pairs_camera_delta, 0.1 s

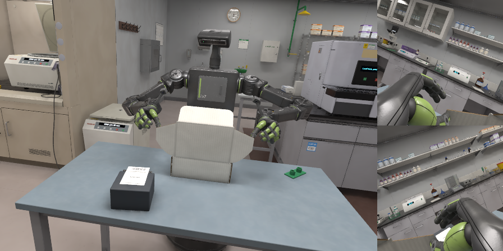R -133 -1 890, 48 60 -64, -68 -20 -71, 27, tips 15 26 124, 24 68 125, 6 68 125, -9 40 66, -21 39 59. L 251 41 853, -70 48 -53, -57 7 82, 27, tips 15 -26 124, 24 -68 125, 6 -68 125, -10 -40 66, -22 -39 59. Base. Camera 1342, 7 -95 -31

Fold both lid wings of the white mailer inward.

R: position x=+18 y=+13 z=+2 rotation rx=+0.0 ry=+0.1 rz=+0.0 grip=-3 thumb thumb_x=+0 thumb_y=+4 thumb_z=-1 index index_x=+0 index_y=-3 index_z=-1 middle middle_x=+0 middle_y=-2 middle_z=-1 ring ring_x=-1 ring_y=+0 ring_z=-1 little little_x=-1 little_y=+0 little_z=+0 | L: position x=-22 y=+10 z=+5 rotation rx=+0.0 ry=-0.1 rz=-0.1 grip=-5 thumb thumb_x=+0 thumb_y=-1 thumb_z=+0 index index_x=+0 index_y=+2 index_z=+0 middle middle_x=+0 middle_y=+1 middle_z=+0 ring ring_x=+0 ring_y=+0 ring_z=+1 little little_x=+1 little_y=+0 little_z=+0 | base forward=+0 left=+0 turn_left=+0.0
